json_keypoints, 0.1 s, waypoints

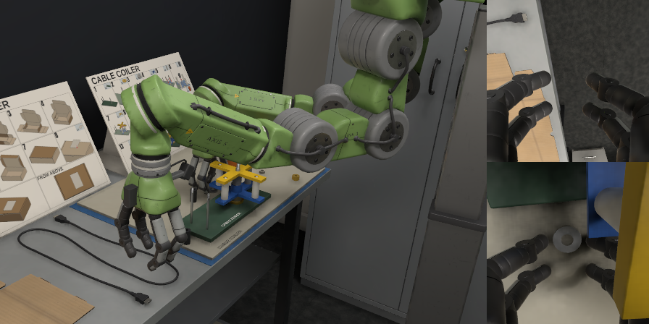R 523 -31 23, 0 0 -100, 20 98 0, 37, tips 18 -27 147, 18 27 147, -18 27 147, -18 -27 147. L 336 565 202, 1 0 -100, -96 28 -1, 35, tips 18 25 147, 18 -25 147, -18 -25 147, -18 25 147. Base. Camera -95 1259 737, 34 -85 -41, -91 -40 7
{"right": {"points": [523.1, -30.5, 143.0, 517.5, -58.6, 23.0, 529.2, -2.5, 23.0], "thumb": [18.3, -26.7, 146.8], "index": [18.4, 26.6, 146.6], "middle": [-18.4, 26.8, 146.6], "ring": [-18.4, -27.0, 146.7]}, "left": {"points": [334.6, 565.4, 322.5, 309.3, 573.1, 202.3, 361.8, 557.5, 202.7], "thumb": [18.2, 25.5, 146.7], "index": [18.4, -25.3, 146.7], "middle": [-18.4, -24.8, 146.6], "ring": [-18.4, 24.9, 146.5]}, "base": [0.0, 0.0, 0.000]}

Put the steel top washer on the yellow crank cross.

{"right": {"points": [523.3, -30.9, 142.8, 518.5, -55.2, 22.8, 528.6, -6.6, 22.8], "thumb": [18.3, -20.7, 146.8], "index": [18.4, 20.5, 146.6], "middle": [-18.4, 20.8, 146.6], "ring": [-18.4, -21.0, 146.7]}, "left": {"points": [335.6, 564.9, 322.3, 309.7, 573.2, 202.1, 363.0, 557.3, 202.4], "thumb": [18.1, 25.3, 146.6], "index": [18.4, -25.5, 146.5], "middle": [-18.4, -24.2, 146.5], "ring": [-18.4, 24.4, 146.7]}, "base": [-0.4, 0.0, 0.000]}
